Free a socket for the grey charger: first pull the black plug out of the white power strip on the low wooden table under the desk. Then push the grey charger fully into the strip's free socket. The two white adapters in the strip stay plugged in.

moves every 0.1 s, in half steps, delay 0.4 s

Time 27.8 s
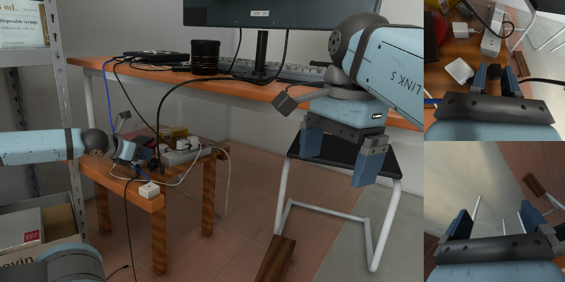C520 R550546350500600500459500591094e550517252 L456589466563543565575489435030e341564386

L554492582485468506500e629528539
L545506587485470514500e620508552
L533518590487474520525e605490558
L521530592485478521500e589478560
L511540590483482521532e577470561
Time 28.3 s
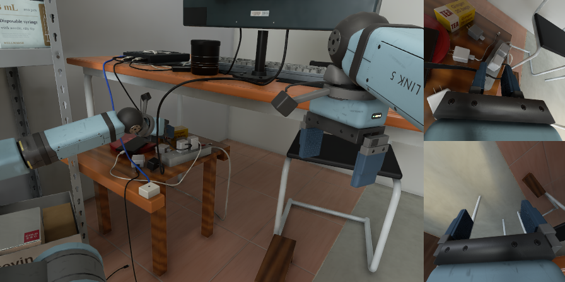C520 R550546350500600500459500591094e550517252 L472581488544548576590477463030e372576394

L503546584481488520500e566466558
L499546577480492518508e561464554
L496544568481494516500
L497538555485494513500
L496526538490496509500
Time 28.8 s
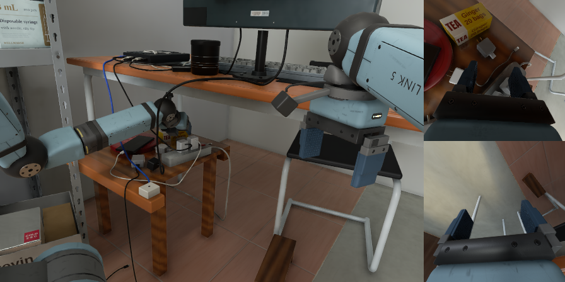C520 R550546350500600500459500591094e550517252 L477589513518566573598491484062e397569410

L498516521493500506500
L498510509
hold
L498500501
hold
